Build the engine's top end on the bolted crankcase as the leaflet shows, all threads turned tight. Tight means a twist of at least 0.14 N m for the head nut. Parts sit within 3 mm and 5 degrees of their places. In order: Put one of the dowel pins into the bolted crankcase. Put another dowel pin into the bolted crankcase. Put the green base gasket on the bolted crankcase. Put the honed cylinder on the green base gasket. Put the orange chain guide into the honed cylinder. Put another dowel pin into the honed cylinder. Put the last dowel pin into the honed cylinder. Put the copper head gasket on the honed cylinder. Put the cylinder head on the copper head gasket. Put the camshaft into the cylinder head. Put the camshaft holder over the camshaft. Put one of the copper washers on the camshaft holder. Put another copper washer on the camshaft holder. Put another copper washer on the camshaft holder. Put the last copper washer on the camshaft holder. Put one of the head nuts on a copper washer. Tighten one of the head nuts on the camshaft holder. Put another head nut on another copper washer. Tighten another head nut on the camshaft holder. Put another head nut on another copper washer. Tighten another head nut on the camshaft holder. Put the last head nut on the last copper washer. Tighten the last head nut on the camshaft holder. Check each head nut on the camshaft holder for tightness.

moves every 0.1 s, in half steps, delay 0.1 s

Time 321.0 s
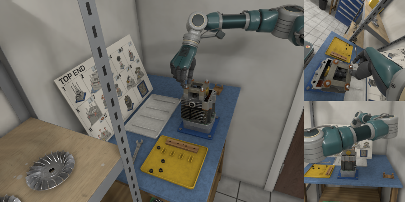C534 R524603427499600499439499421011t515529624i515565625m507544574r490541566l479539559e617561443

R501484496
R499490497
hold
hold
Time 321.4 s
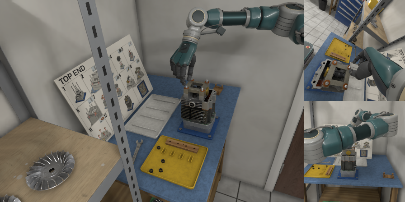C534 R524600427499600499439499421011t515529624i515565625m506544574r490541566l479539559e617559442

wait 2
Re500498500
R502500497e502494501
Re501490503
Re501488503
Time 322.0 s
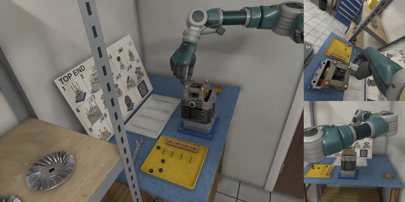C534 R524600427499600499439499421011t515529624i515565625m506544574r490541566l479539559e617559442

Re499484502
Re502482501
R502500497e501478503
Re501476503
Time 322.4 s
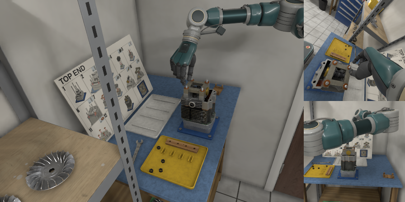C534 R524600427499600499439499421011t515529624i515565625m506544574r490541566l479539559e617555443

Re499472502
Re499474502
Re499474502
Re499474502
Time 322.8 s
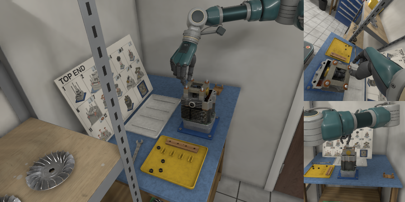C534 R524600427499600499439499421011t515529624i515565625m506544574r490541566l479539559e617549443

Re499476502
Re499472502
R502498497e496470502
Re494470501
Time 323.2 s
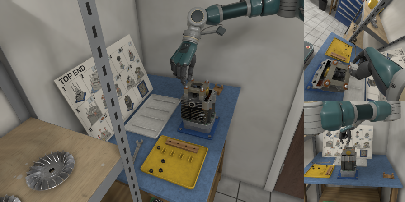C534 R524600427499600499439499421011t515529624i515565625m506544574r490541566l479539559e617543443

Re494476501
Re497480501
R502498497e493482500
Re496484499
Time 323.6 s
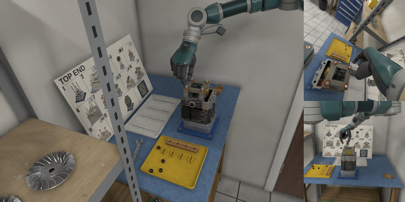C534 R524600427499600499439499421011t515529624i515565625m506544574r490541566l479539559e616537444

Re497492501
hold
hold
hold
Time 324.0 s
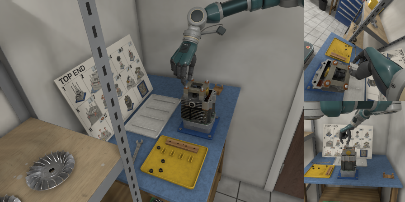C534 R524600427499600499439499421011t515529624i515565625m506544574r490541566l479539559e616535444

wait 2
Rt500498501i500503501
Rt500488502i499515502
Rt500473502i499527502
Rt500466499i500531499
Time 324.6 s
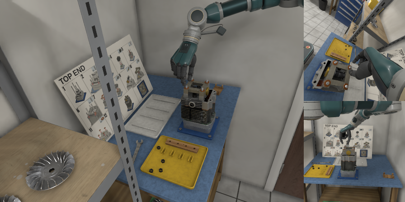C534 R524600427499600499439499421017t515525625i515570626m506544575r490541566l479539559e616535444

Rt501471496i501526496
hold
Rt500493498
hold
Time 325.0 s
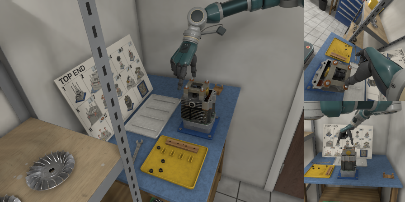C534 R524600427499600499439499421069t515490624i515604624m506544575r490541566l479539559e616535444

R501498496t500504501i500499500
R493492486500498500500t500512502i500493502
R480484472t500515501i500489502
R461502450500496500500t500513497i500485499e456498494
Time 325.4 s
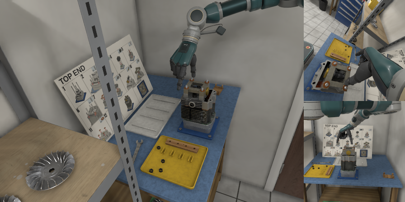C534 R523599425499600499440499420062t515496625i515601625m506544575r490541566l479539559e615535444

R445536427499492502500t500510492i500488495e430508490
R437564417499490502500t500510486i500490489e419524485
R438576420499492502500t501509485i501489484e418532479
R443582426499492502500t501511489i501489487
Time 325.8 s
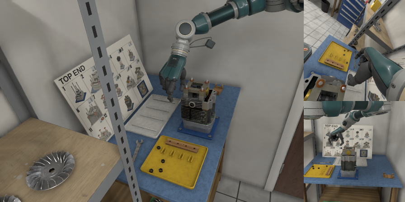C534 R513606413499600498444498417040t515510617i515585620m506544575r490541566l479539559e602536441

R447584428499492502500t501512495i501490493
R448588430498492503500t501510498i501490498
R449592432498494503500t501510499i501488500e431562456
R453596437499494502500i501495500e429566448
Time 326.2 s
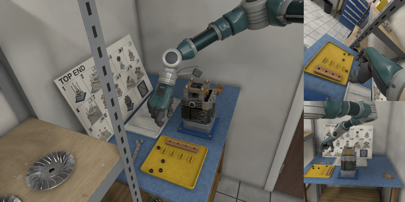C534 R500625398499600497449497414020t517523607i517572607m506544575r490541566l479539559e585547435

R457600442501492503500i501495500e438574442
R469592453501492503500t500502500i500499500e453574445
R481576471499494502500t500499499i501493498m500500499r500500499l500500499e467562452
R491548484t500498500i500498500m501500500r500500501l500500501
